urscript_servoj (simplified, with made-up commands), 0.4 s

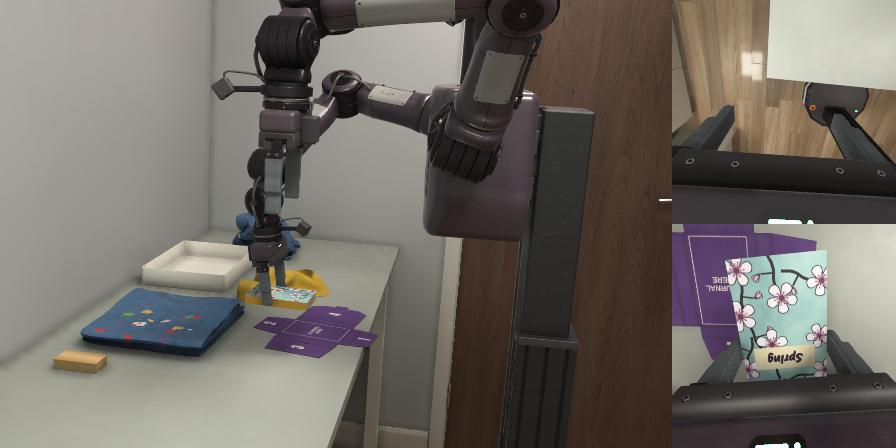R joints 102 22 -128 93 -58 17 -15, 457 -119 114, -15 1 -99, 8 100 0, 89. L joints 18 142 -14 113 -77 48 104, 320 465 442, 0 0 -100, 0 -100 0, 110. Torso joints 783. Base. Camera 98 1496 636, 14 -97 -21, -99 -15 5
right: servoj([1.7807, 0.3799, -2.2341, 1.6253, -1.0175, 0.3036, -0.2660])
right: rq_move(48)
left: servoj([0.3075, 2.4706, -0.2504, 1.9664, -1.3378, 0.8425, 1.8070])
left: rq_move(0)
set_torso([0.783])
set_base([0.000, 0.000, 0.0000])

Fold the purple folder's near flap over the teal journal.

right: servoj([1.7768, 0.3673, -2.2342, 1.6076, -1.0204, 0.3131, -0.2691])
right: rq_move(70)
left: servoj([0.2907, 2.4661, -0.2496, 1.9526, -1.3329, 0.8401, 1.8037])
set_base([-0.051, -0.048, -0.0974])
